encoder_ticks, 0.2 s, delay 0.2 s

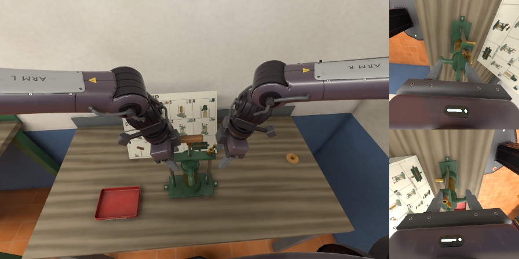R joints 114 51 -123 119 -56 11 73, 425 -155 278, 3 26 -96, -99 11 0, 56. L joints 109 21 -116 104 -52 16 79, 440 -12 283, -3 -25 -97, 99 -11 0, 56. Torso joints 795. Base. Head -10 50. Camera 130 -18 782, 63 -11 -77, -18 -98 0
3342,2631,644,3401,1412,2170,2874,56,3286,2283,728,3234,1451,2225,2952,56,795,0,0,2048,1929,2616

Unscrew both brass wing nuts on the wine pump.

3319,2554,681,3369,1417,2173,2929,56,3302,2340,692,3246,1464,2235,2902,56,795,0,0,2048,1929,2616
